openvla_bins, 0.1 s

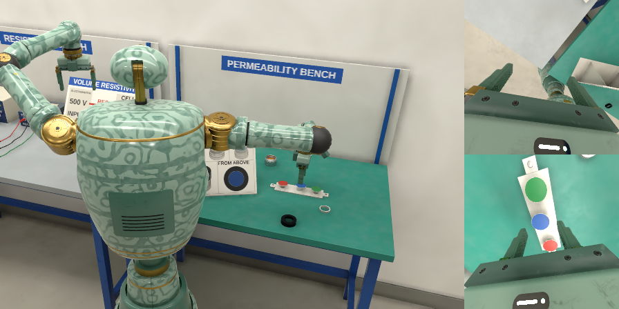R 289 94 1745, -3 88 48, -29 45 -85, 60. L -601 -264 1643, -3 88 48, 99 -3 12, 110. Base. Camera 976, 3 -88 -48

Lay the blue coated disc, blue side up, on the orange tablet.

128 131 130 128 128 128 139 128 128 128 128 128 128 255 128 128 128
